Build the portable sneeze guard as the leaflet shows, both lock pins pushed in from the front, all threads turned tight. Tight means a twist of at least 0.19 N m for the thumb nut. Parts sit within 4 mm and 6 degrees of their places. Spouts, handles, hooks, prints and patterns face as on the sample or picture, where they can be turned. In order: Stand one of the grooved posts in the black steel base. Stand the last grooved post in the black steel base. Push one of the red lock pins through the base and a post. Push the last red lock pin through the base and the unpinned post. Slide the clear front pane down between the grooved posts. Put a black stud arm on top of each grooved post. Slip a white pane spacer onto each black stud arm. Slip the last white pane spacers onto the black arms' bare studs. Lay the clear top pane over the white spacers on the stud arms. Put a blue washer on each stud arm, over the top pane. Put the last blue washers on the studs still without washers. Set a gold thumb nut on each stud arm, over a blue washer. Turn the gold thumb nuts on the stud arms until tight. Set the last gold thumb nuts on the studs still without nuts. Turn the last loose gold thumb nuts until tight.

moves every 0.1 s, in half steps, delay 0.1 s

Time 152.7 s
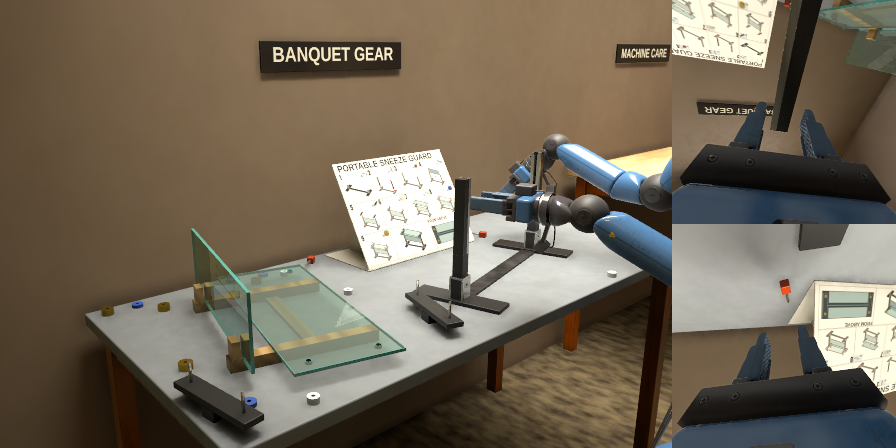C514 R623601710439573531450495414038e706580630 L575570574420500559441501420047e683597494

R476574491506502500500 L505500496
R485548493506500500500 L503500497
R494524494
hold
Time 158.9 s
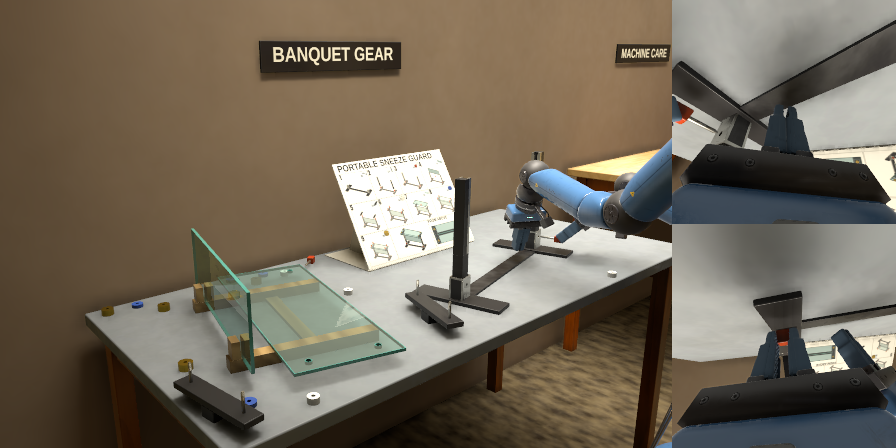C514 R657619663444571543440500420016e744598583 L624623656496594534401501485005e652575560

L500506500
R500500500 L500512500
R498500501 L500518500
R498500501 L500524500
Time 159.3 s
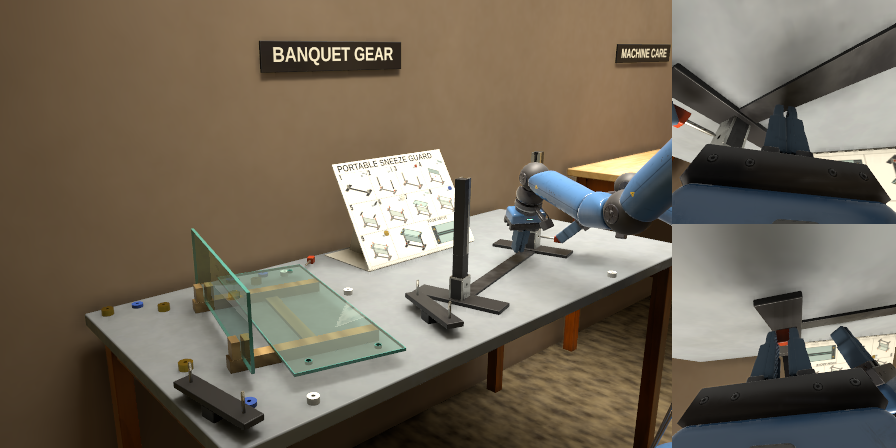C514 R657619663444571543440500420016e744598583 L624624656496594534401501485005e652575560

R498502501501500502500 L500526500
L498524501
L498524501
R497502503 L498530501498500501500
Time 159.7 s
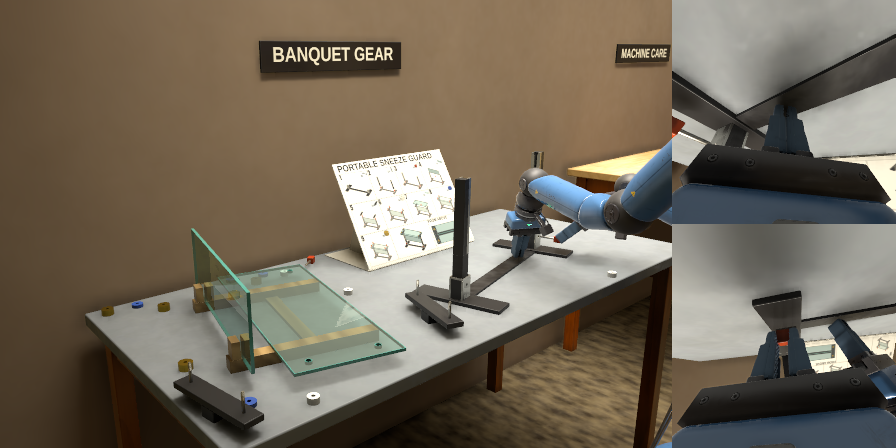C514 R656619663443570543440500420016e744598582 L624628656495594534401501485005e652575560

R492504507
R489504510
R487504513
R484504514
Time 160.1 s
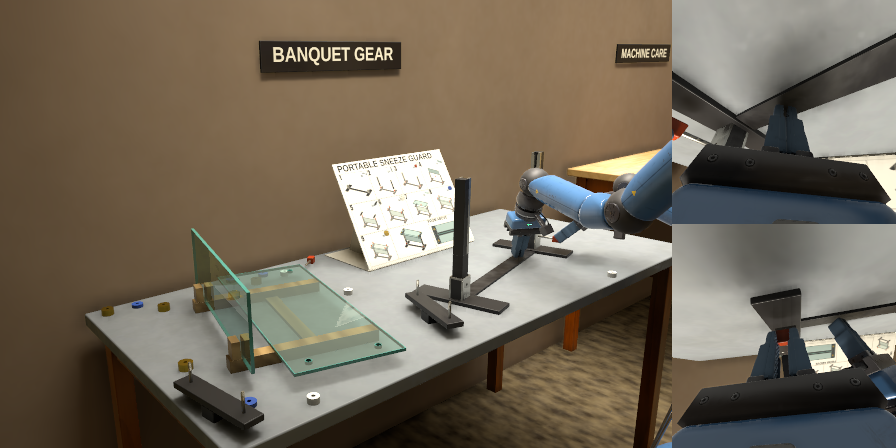C514 R655619664443570543440500420016e743598583 L624628656495594534401500485005e652574561

R479502518
R474502522
R472502522
R472502522
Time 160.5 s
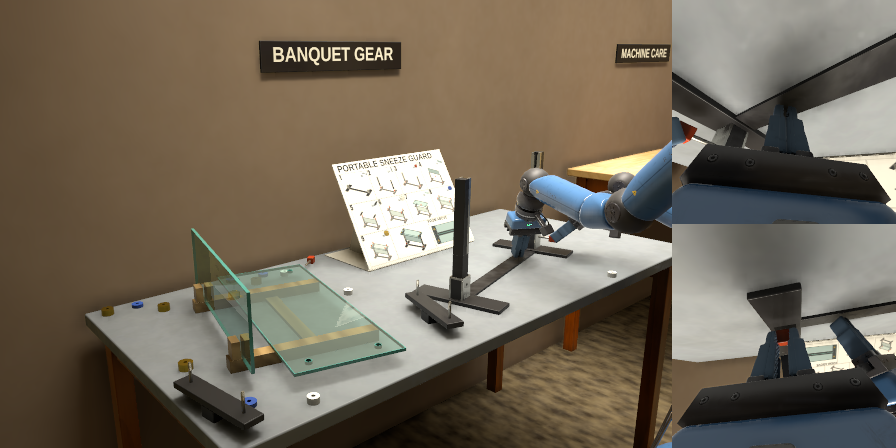C514 R653619665444571543440500420016e740598586 L624628656495594534401500485005e652574561

R472502522 L500532500
R474502522
R475502521
R479502518
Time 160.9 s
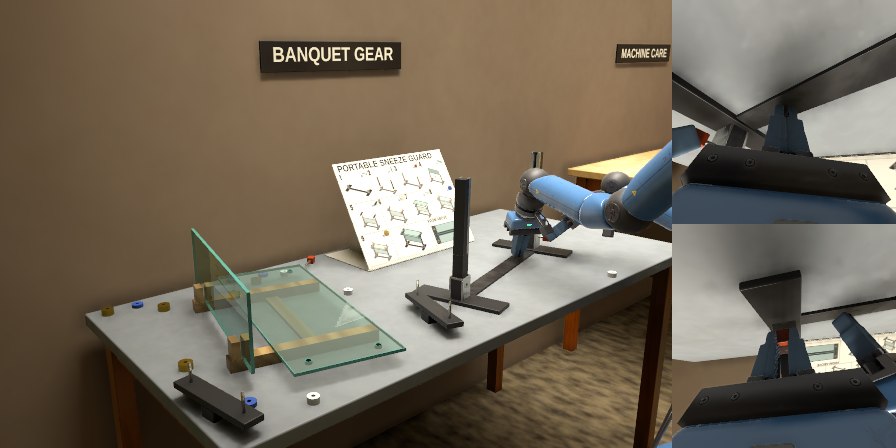C514 R650619668444571543440500420016e737598589 L624628656495594535401500485005e652574561

hold
hold
R487502511
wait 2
R487502511 L500542500
R486502513 L500550500
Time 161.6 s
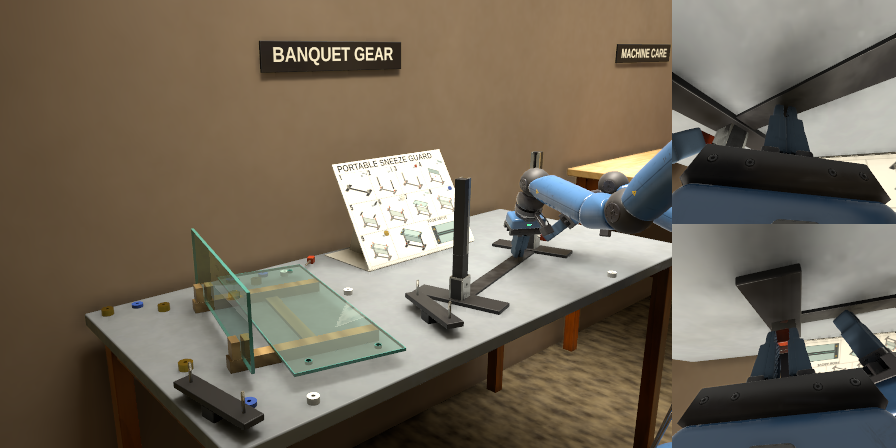C514 R649619669444571543440500420016e736598590 L624628656495594535401500485005e652574561

R482502515 L499552498
R479502518
R479504518501500504500
R480504517
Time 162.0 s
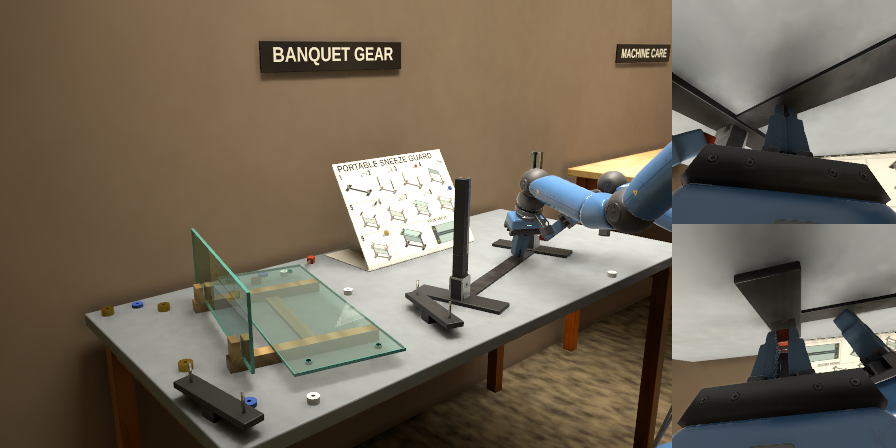C514 R648619669444571543440500420016e735598591 L624628656494593535401500485005e652574561

hold
hold
hold
R494502506500500500514
R499500503
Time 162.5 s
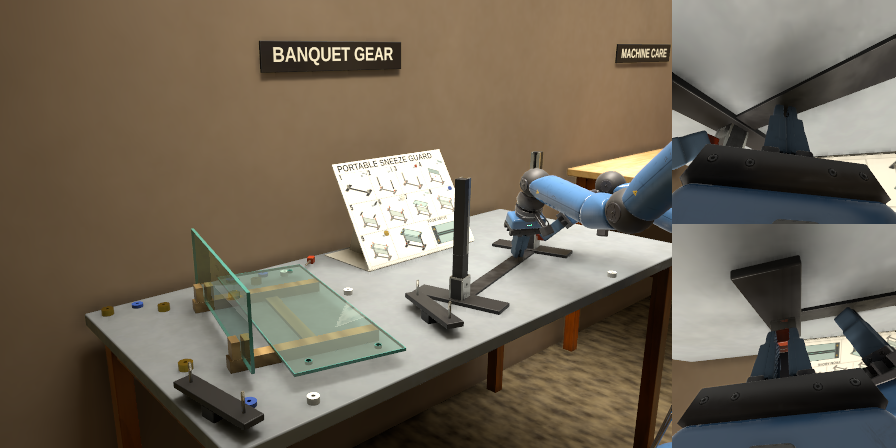C514 R647619670444571543440500420016e735598592 L624628656494593535401500485005e652574561

R500500500
hold
hold
hold
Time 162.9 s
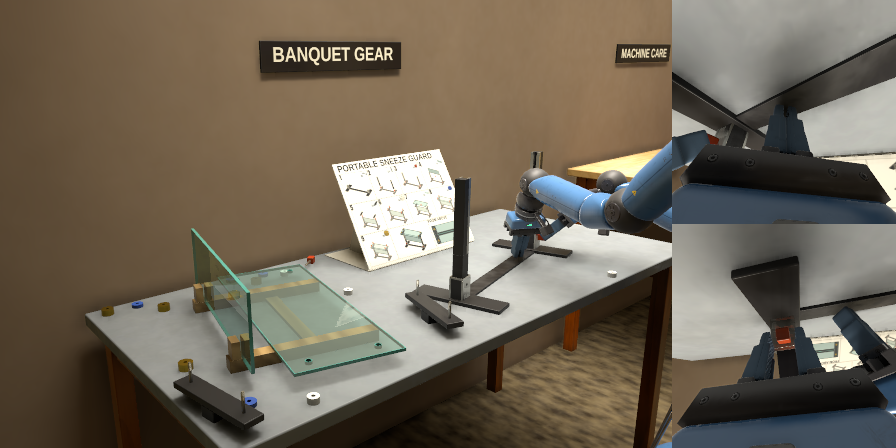C514 R648618669444571543440500420030e735598591 L624628656495594535401500485005e652574561

hold
hold
hold
hold
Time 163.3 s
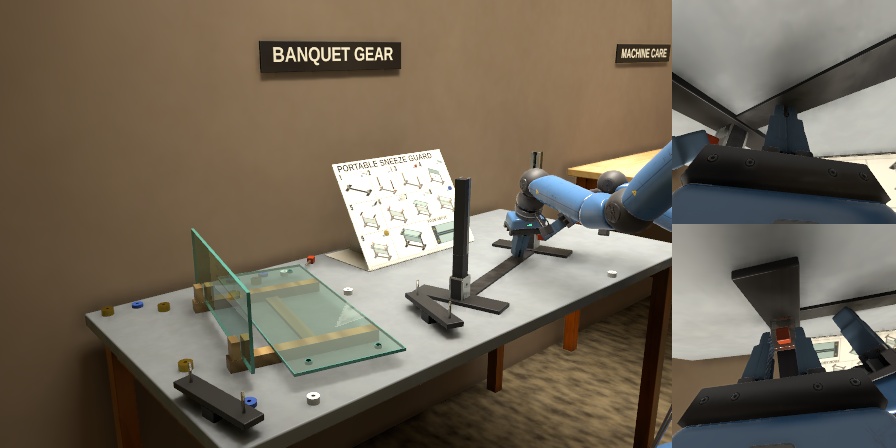C514 R648618669444570543440500420030e735598591 L624628656495594535401500485005e652574561

R494510508
R493512511
R493512511
R494510508497500499500
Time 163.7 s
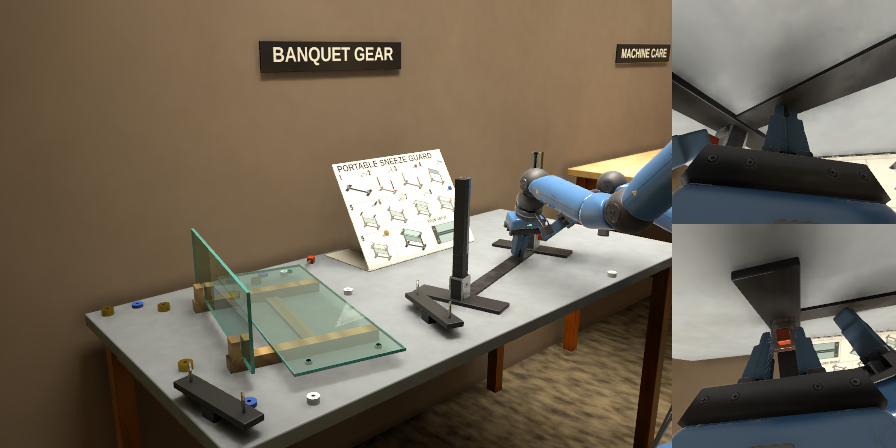C514 R647619669443570543440500420030e735598591 L624628656495594535401500485005e652574561

hold
hold
hold
R496506506500500500470
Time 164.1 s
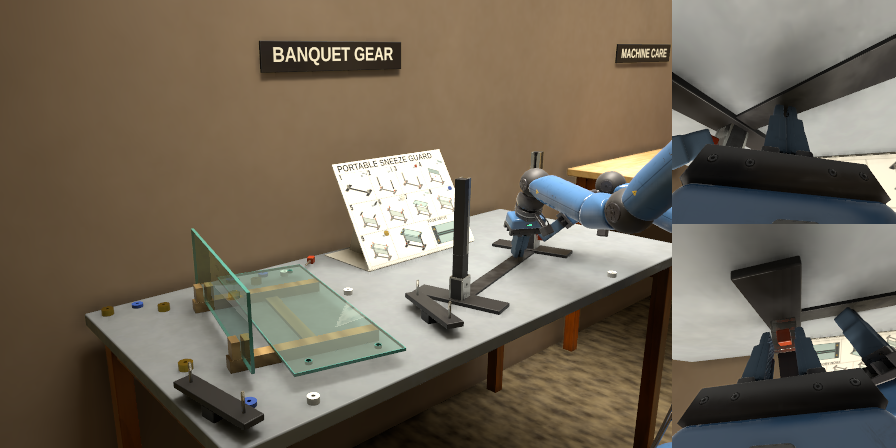C514 R647619670444571543440500420030e735598591 L624628656495594535401500485005e652574561

hold
hold
hold
hold
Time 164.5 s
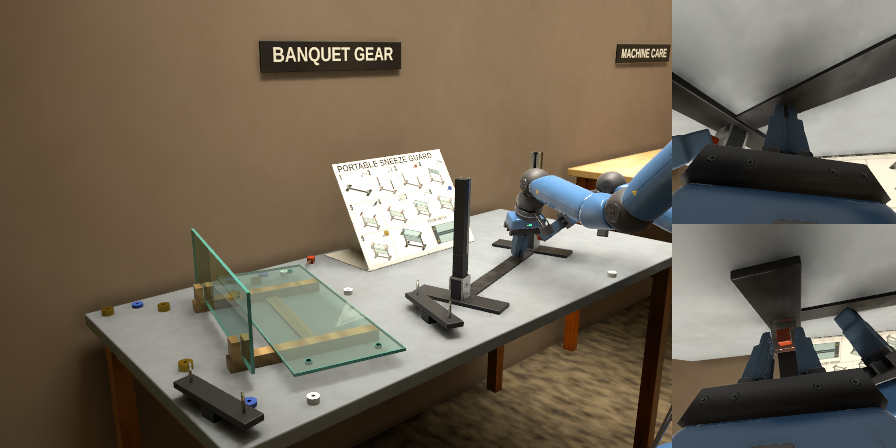C514 R647619670443570543440500420030e735598591 L624628656495594535401500485005e652574561

hold
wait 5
R492508509
R491508510
R486508513
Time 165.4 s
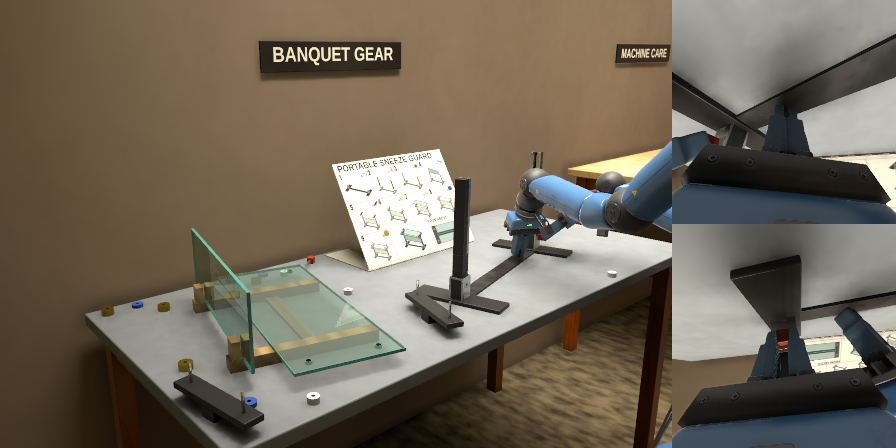C514 R647619670443570543440500420016e735598591 L624628656494594535401500485005e652574561

R482508517
R479508520
R479508520
R479508520
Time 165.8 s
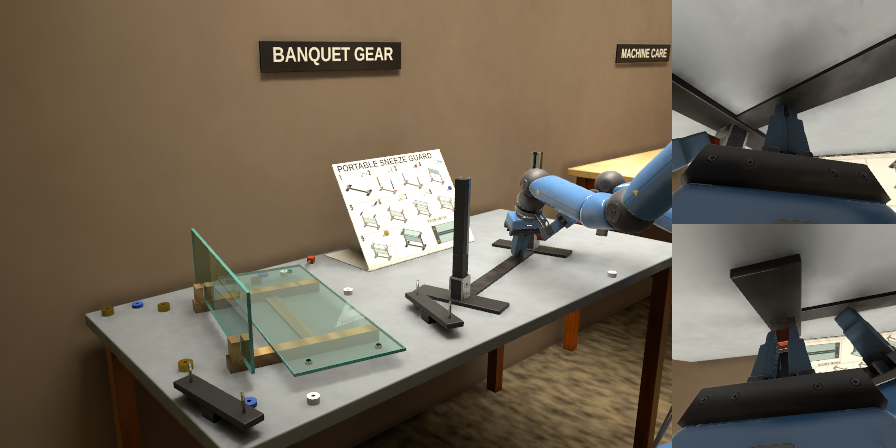C514 R647619670444571542440500420016e734598592 L624628656494593536401499485005e652574561

hold
hold
hold
R489508512500500500514
R496508508
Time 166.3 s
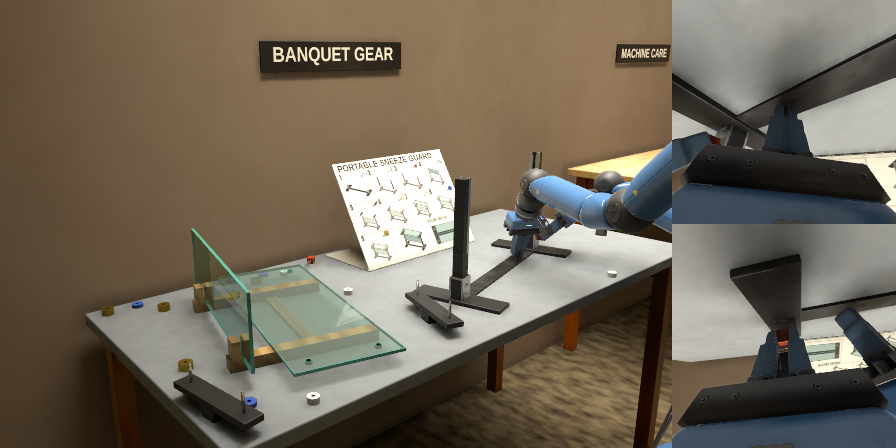C514 R646619670444571542440500420016e734598592 L624628656494593536401499485004e652574561

R496508506
hold
hold
hold
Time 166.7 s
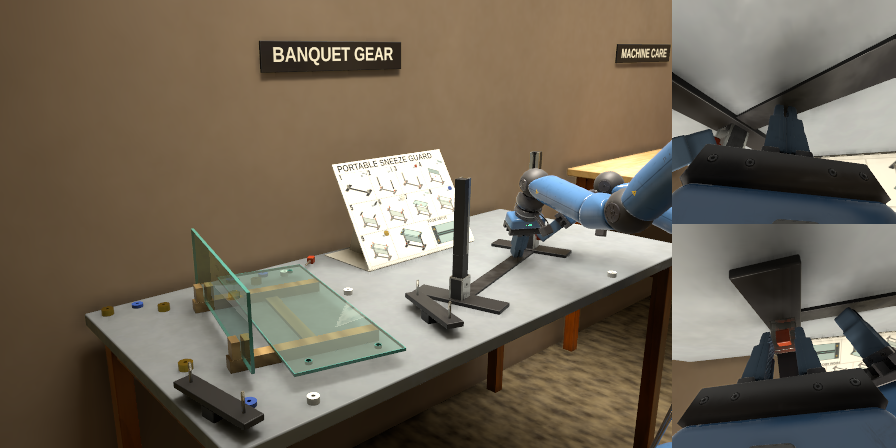C514 R646620670444571542440500420030e734598592 L624628656494593535401500485004e652574561

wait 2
R501502502 L499514498
R506498500 L497476499
R513492494 L492440496492502496500
R519484483 L485416493486504496500
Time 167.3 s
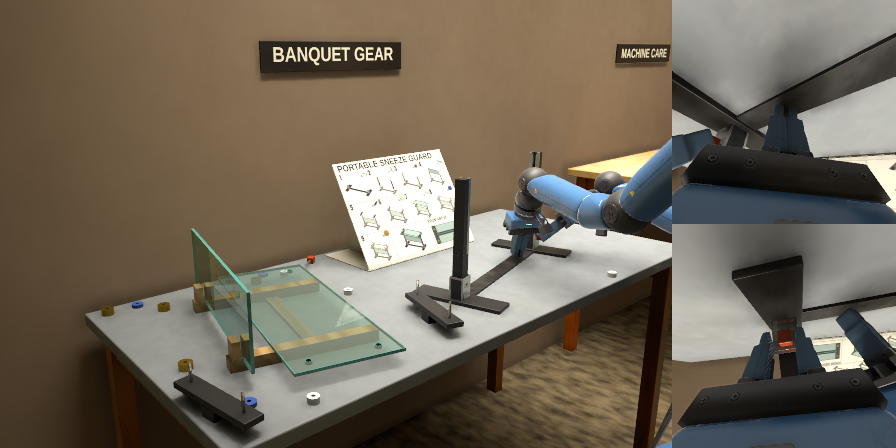C514 R647620671444571542440500420030e735598591 L623627656495594533401500485005e652575561

R525480479 L477412489481504494500
R523482482 L473414488476504491500
R524484483498502501500 L469416489476504491500
R524484483 L469416489476504491500
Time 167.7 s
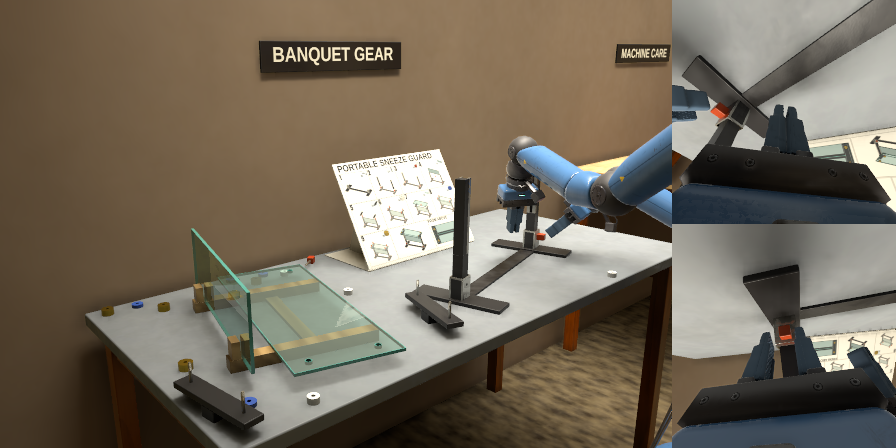C514 R652615666444571542440500420030e738598588 L619608654501598520401503488005e647564569

R525482481 L470414485476506491500
R526480478 L473412482478504493500
R528480478 L475414481478504493500
R525482479 L475418481480504492500
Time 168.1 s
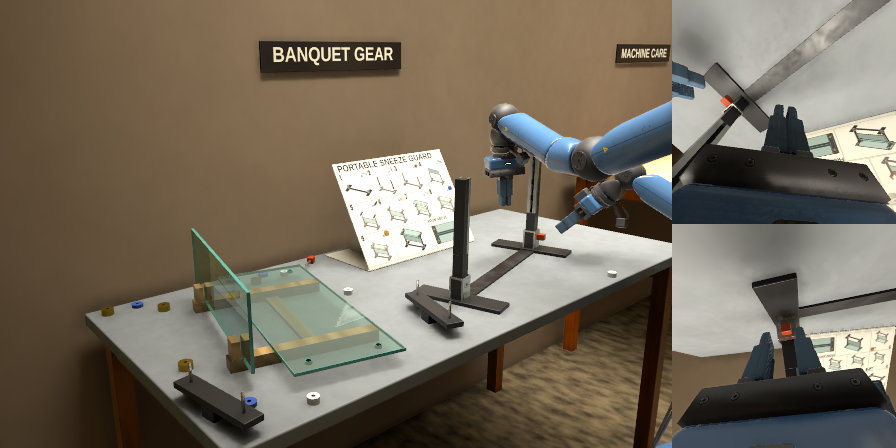C514 R656612663444571542439499421030e742598584 L613591652507600505401507490005e639547578

R518488485 L480436484485504494500
R511492490 L488460489490502497500
R506496494 L494482496
hold
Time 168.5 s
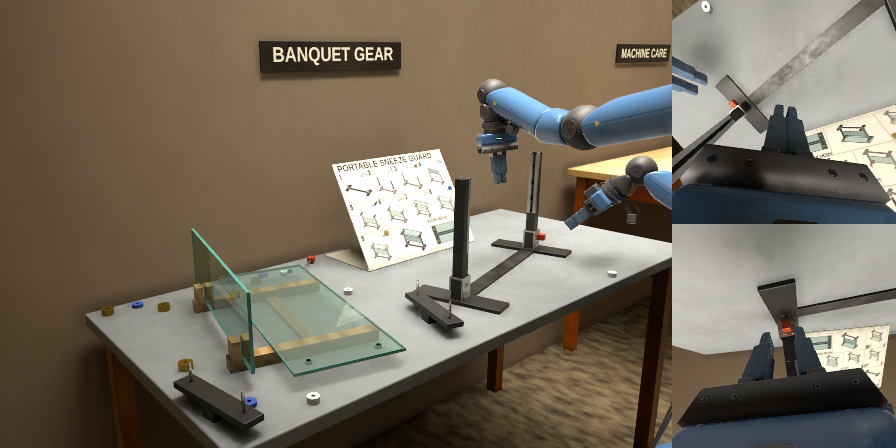C514 R661608659444571542439499421030e745598581 L608574648512599491401511492005e634532582

hold
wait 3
R501498497
R502496495
R502496495
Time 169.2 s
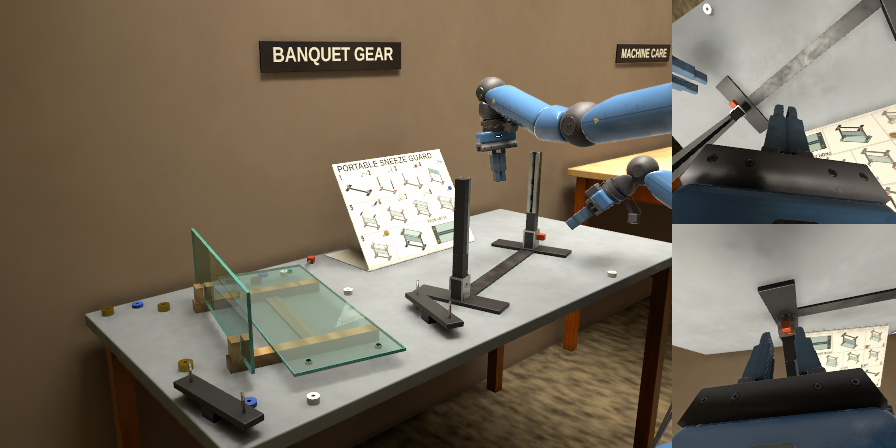C514 R662608659444571542439499421030e745598581 L607574648512599491401511492005e634531582

hold
hold
hold
B501502499
B504508497
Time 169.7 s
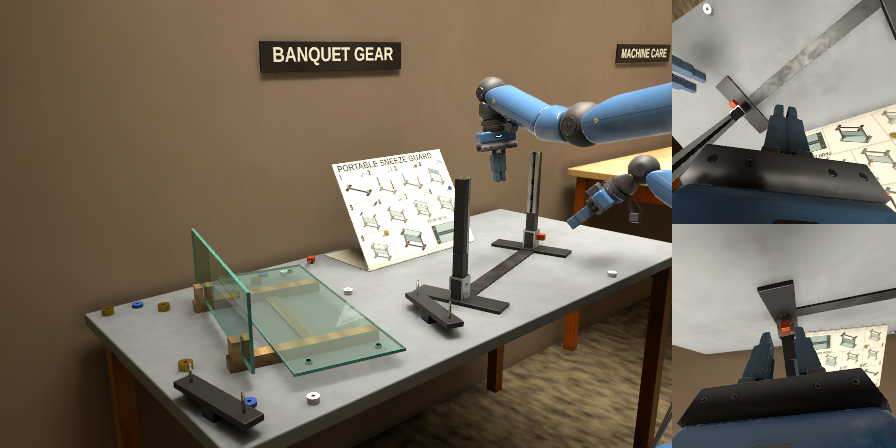C514 R662607658444571542439499421030e746598580 L608574648512599491401511492005e634531582

B509515493
B513522489
B517529486
R497500499 B520536483
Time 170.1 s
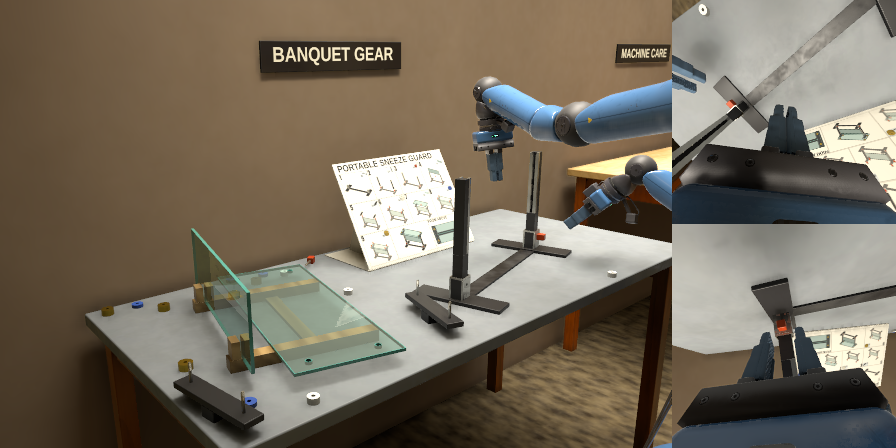C514 R659607657444571543438499422030e740598577 L604574648511599491401511494005e629531581

B523541480
B526545478
B529549476
L498500501 B532553474
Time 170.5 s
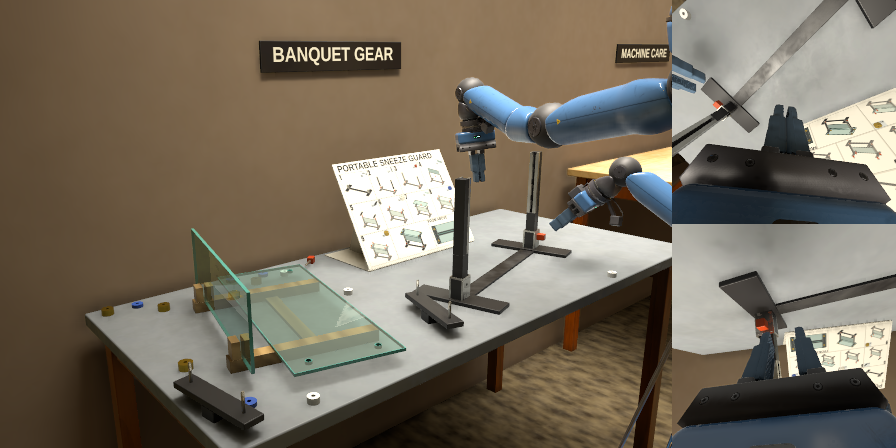C514 R649607653447571546434499425030e724598569 L594574647511599490401511499005e613531579

B534556472
B535558471
B535559471
B535559471
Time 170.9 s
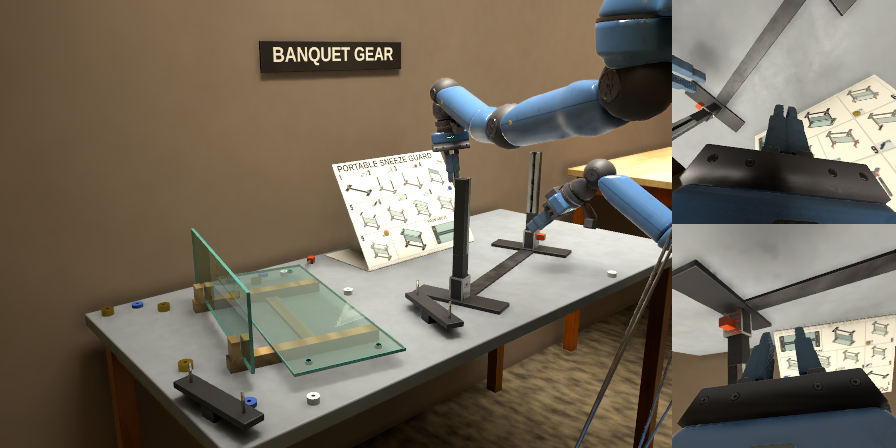C514 R630607649452571551427499432030e700598559 L575574648510599489401511508005e590531579

B534558471
B534557472
B532555473
B530551474
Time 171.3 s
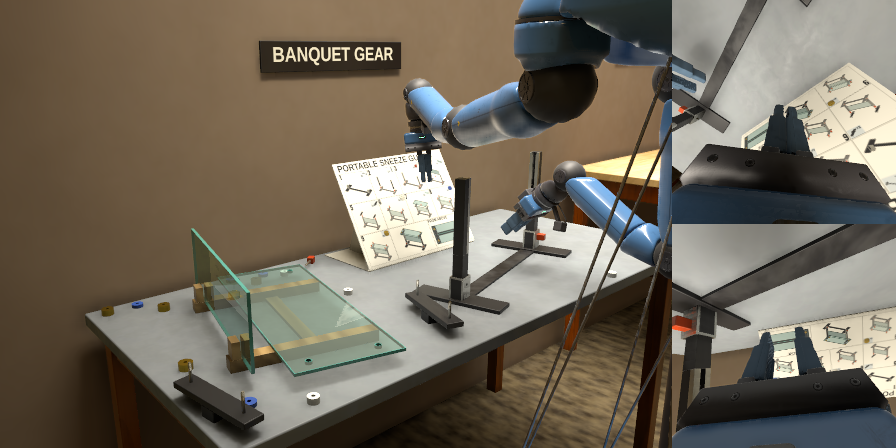C514 R615607647456571555422499438030e674598550 L559574650509599488402511516005e567531580

B528547476
B525543479
B522538482
B518532485
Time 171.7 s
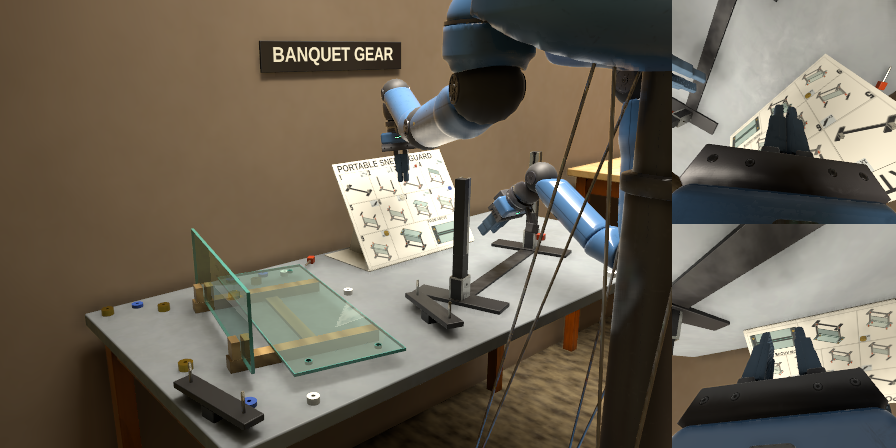C514 R598607646461571558417499444030e652598545 L543574654508599488404511524005e547531583

B515525488
B510518491
B506511494
hold
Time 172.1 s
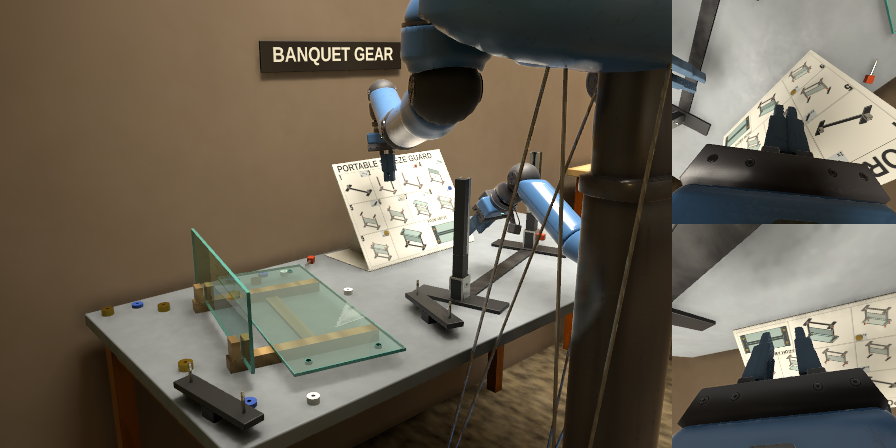C514 R589607646463571560415500448030e640598543 L535574656508599487405511528005e537531585

hold
hold
hold
hold
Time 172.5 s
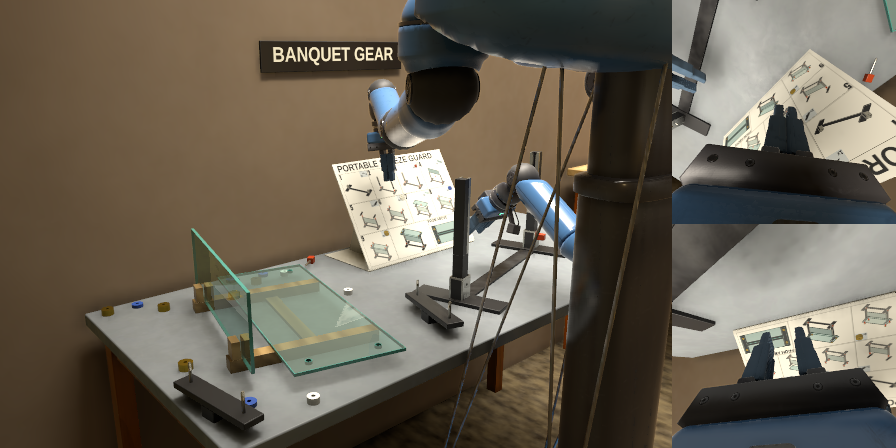C514 R590607646463571560415499448030e639598543 L535574656508599487405511528005e536531585

hold
L491492505506500500521
L483486511513498500500
L468484514521496500500
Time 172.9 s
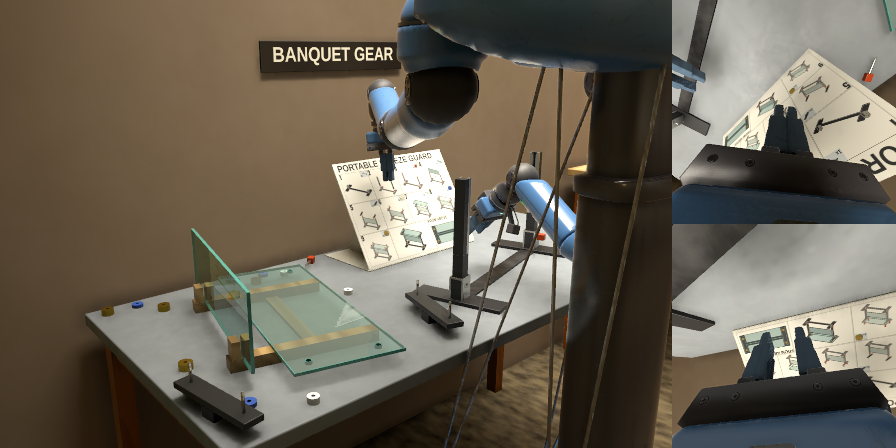C514 R589607646463571560415499448030e639598543 L534573657508599489405510529005e536532585

L452484511530496501500
L442496496531496500500
L434510477528494500500
L435524460524494501500
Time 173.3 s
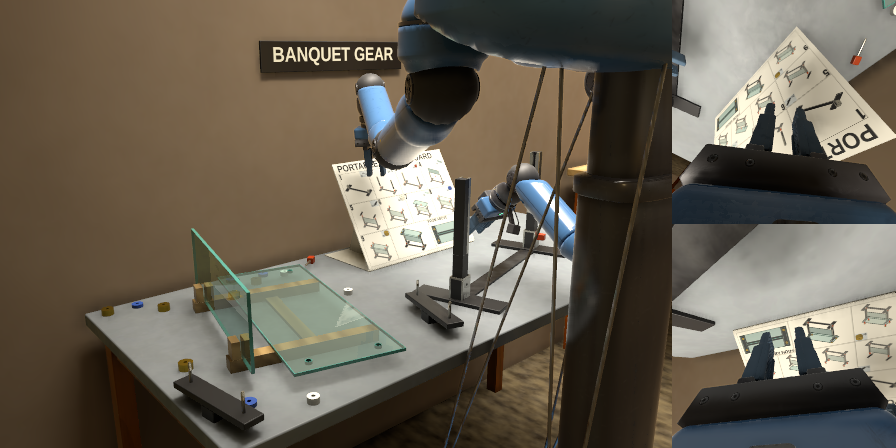C514 R590607646463571560415499448030e639598543 L524571658507599509404505527026e530544580

L438534448521496500500
L441544445516498500500
L442550450510498499500
L441560464506498500500
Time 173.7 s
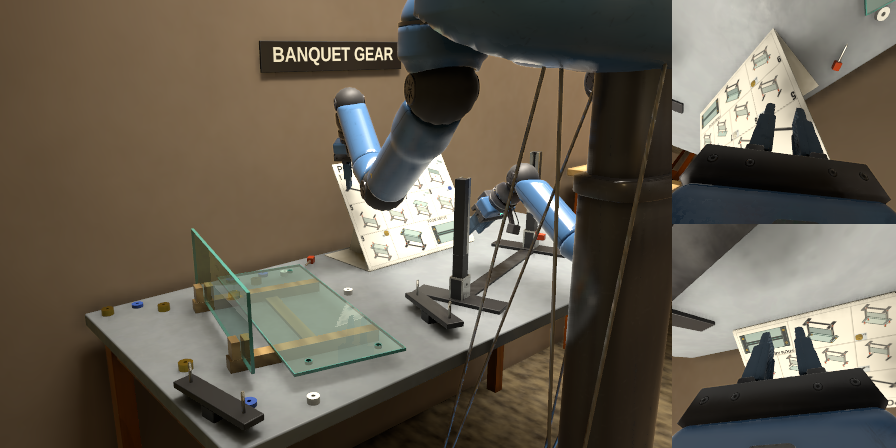C514 R589607646463571560415499448030e639598543 L510578648507596526403500524026e524563567

L438568476504500499500
L438572492
L439574502502500499500
L440574506
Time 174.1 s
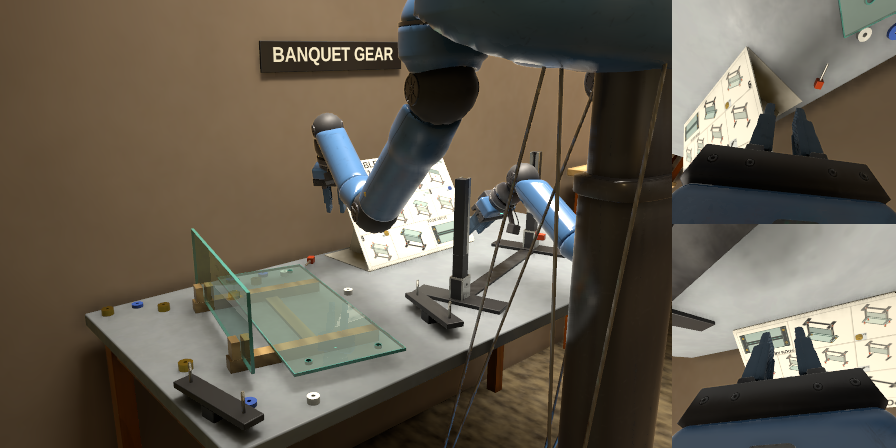C514 R589607646463571560415499448030e639598543 L497592642507595529403500524026e519571558

L441576508503498500500
L444576508506498500500
L447572508506500500500
L458554506
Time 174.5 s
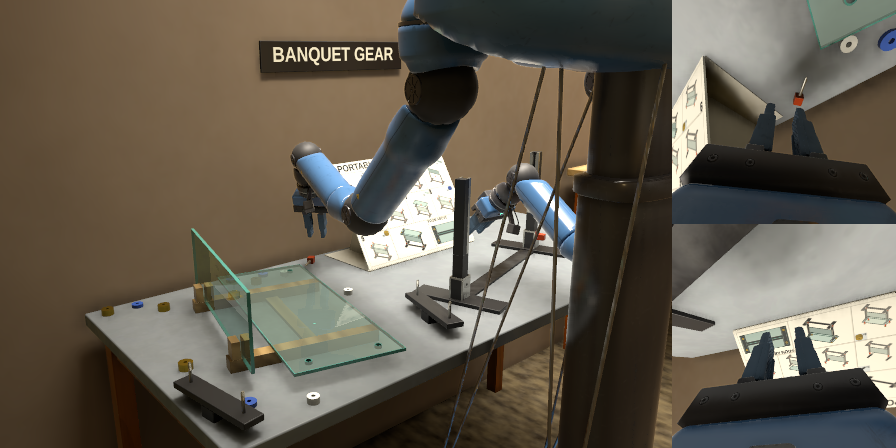C514 R589607646463571560415499448030e639598543 L484610644508595531403501523026e514571556

L473534505503500500500
L487516503
hold
hold
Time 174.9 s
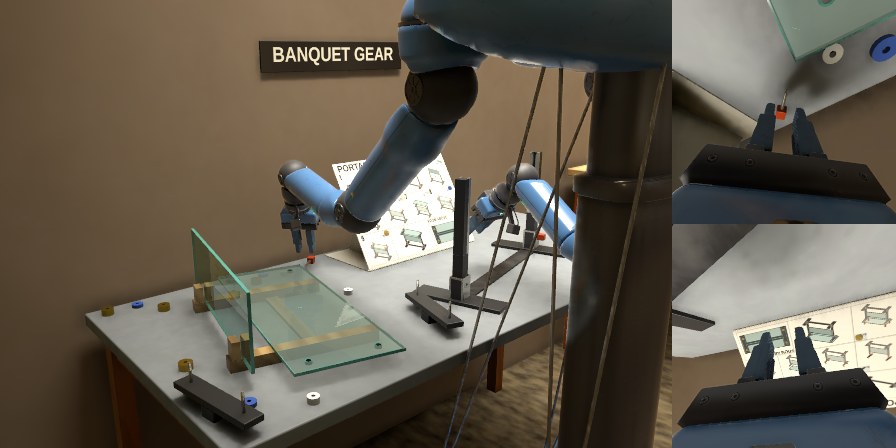C514 R589607646463571560415499448030e639598543 L477618645508594533403500523026e510570556

hold
hold
L503500500
hold
hold
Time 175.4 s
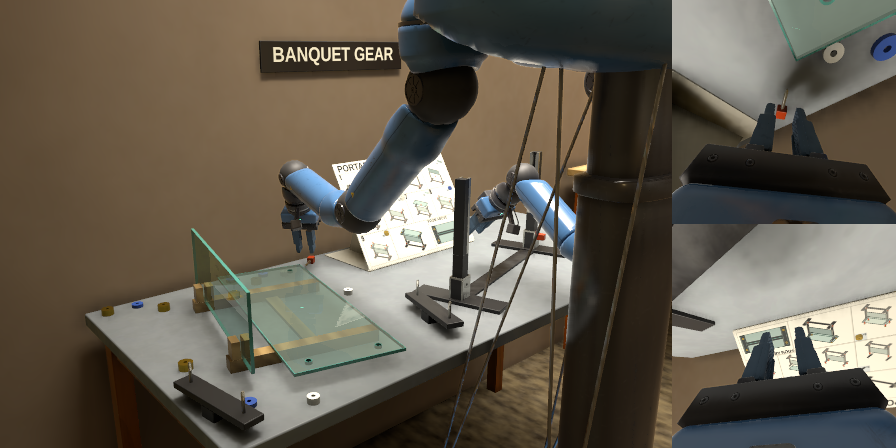C514 R589607646463571560415499448030e639598543 L477618645508594533403500523026e511570556

hold
L503510503
L502522506
L502532509
L502538512
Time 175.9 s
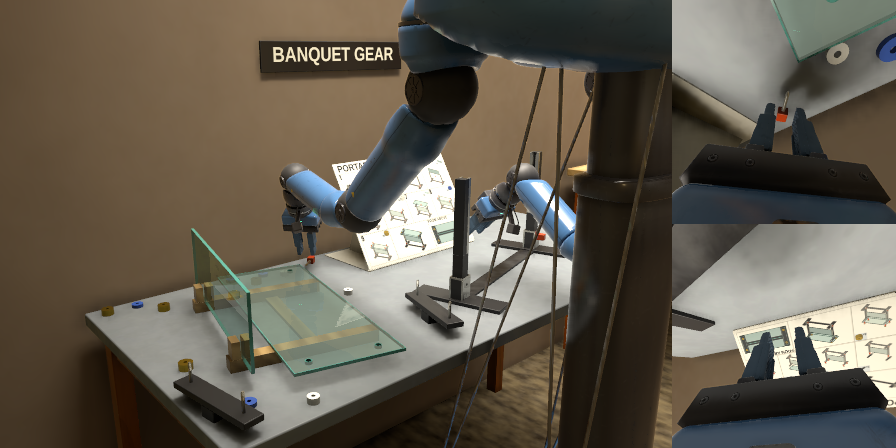C514 R589607646463571560415499448030e639598543 L478620646508594533403500523026e511570556

L502534509
L502526506500500500474
L501516504
L500506503
